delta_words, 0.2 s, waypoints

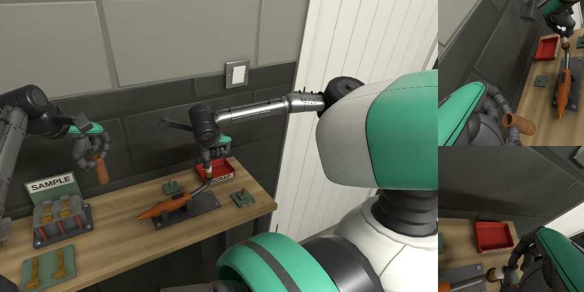R -20 490 632, 1 100 0, 25 0 97, 0, tips 18 35 106, 19 55 108, 7 44 69, -10 40 61, -21 40 55. L -279 397 509, 0 100 0, -31 0 -95, 8, tips 18 -31 108, 18 -63 109, 6 -45 63, -10 -43 56, -22 -42 51. Base. Camera 639, 1 56 83, 100 -1 0

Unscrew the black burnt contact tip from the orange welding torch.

R left 1 up 1 away 2 ccw 32t500507497i501493496m500500497r500500498l500500498 L up 1 close 8t502473481i506527480m500500500r500500500l500500500 B500500500
